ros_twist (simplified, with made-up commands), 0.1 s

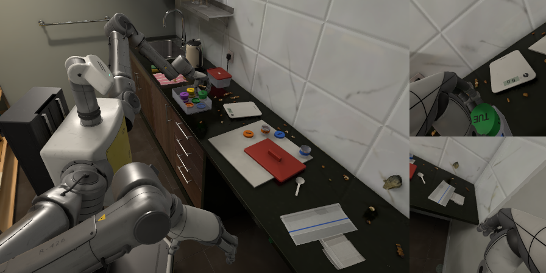R 402 -379 316, 0 0 -100, 100 0 0, 104, tips 9 -10 133, 25 112 135, 6 113 135, -11 113 131. L 410 685 125, 10 6 -99, -84 -54 -12, 49, tips 13 -16 134, 26 -81 136, 6 -80 136, -11 -46 60. Base. Camera 389 -676 855, 3 79 -61, 100 0 4

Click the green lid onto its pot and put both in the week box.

right_twist: {linear: {x: 0.001, y: 0.003, z: 0.001}, angular: {x: 0.00, y: 0.00, z: 0.00}}
right_gripper: {position: 0.104}
right_thumb: {thumb_x: 0.000, thumb_y: 0.000, thumb_z: 0.000}
right_index: {index_x: 0.000, index_y: 0.000, index_z: 0.000}
right_middle: {middle_x: 0.000, middle_y: 0.000, middle_z: 0.000}
right_ring: {ring_x: 0.000, ring_y: 0.000, ring_z: 0.000}
left_twist: {linear: {x: -0.097, y: 0.227, z: -0.015}, angular: {x: 0.03, y: -0.11, z: 0.09}}
left_gripper: {position: 0.033}
left_thumb: {thumb_x: 0.000, thumb_y: 0.000, thumb_z: 0.000}
left_index: {index_x: 0.000, index_y: 0.000, index_z: 0.000}
left_middle: {middle_x: 0.000, middle_y: 0.000, middle_z: 0.000}
left_ring: {ring_x: 0.000, ring_y: 0.000, ring_z: 0.000}
cmd_vel: {linear: {x: 0.000, y: 0.000}, angular: {z: 0.00}}
